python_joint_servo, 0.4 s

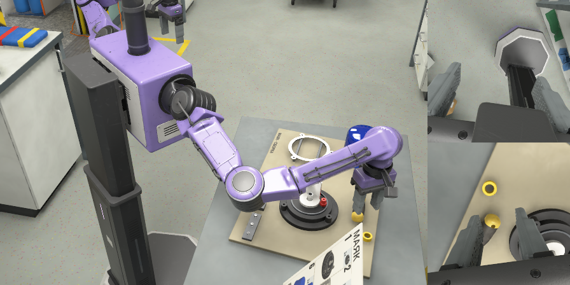R joints 142 112 59 87 19 139 34, 317 -670 976, -1 1 -100, -95 32 1, 42. L joints 133 81 79 135 -12 -135 108, 323 274 1115, 0 0 -100, 0 -100 0, 94. Torso joints 753. Base. Camera -491 -1148 1864, 45 65 -61, 81 -59 -3
right.servo_j([2.483, 1.948, 1.029, 1.523, 0.330, 2.419, 0.588])
right.gripper.move(0.042)
left.servo_j([2.315, 1.409, 1.371, 2.352, -0.217, -2.360, 1.884])
left.gripper.move(0.094)
torso.move(0.753)
base.move(0.000, 0.000, 0.000)

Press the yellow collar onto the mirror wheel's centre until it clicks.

right.servo_j([2.666, 1.989, 0.805, 1.376, 0.361, 2.216, 0.792])
left.servo_j([2.315, 1.410, 1.370, 2.352, -0.216, -2.362, 1.885])
